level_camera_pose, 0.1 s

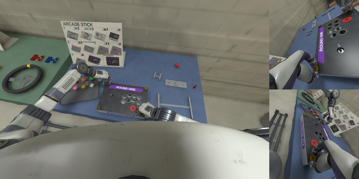R 57 650 161, -1 100 0, -73 -1 68, 17, tips 15 32 124, 24 63 125, 6 65 125, -10 41 57, -21 41 52. L -220 650 406, -1 100 0, -94 0 -34, 17, tips 16 -31 124, 24 -63 125, 7 -63 125, -10 -41 58, -22 -41 53. Base. Head -3 62. Camera 728, 0 88 47, 100 0 0
R514662290499600500427499568017t500500500i500500500m500500500r500500500l500500500 L445663352499600500406500466017t500500500i500500500m500500500r500500500l500500500 B500500500 E500500

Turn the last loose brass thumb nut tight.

R514662290500600500470500595002t503514496i498493497m500494498r499501499 L445663352499600500402499518002t501485495i498508498m500508497r500500499l500499498
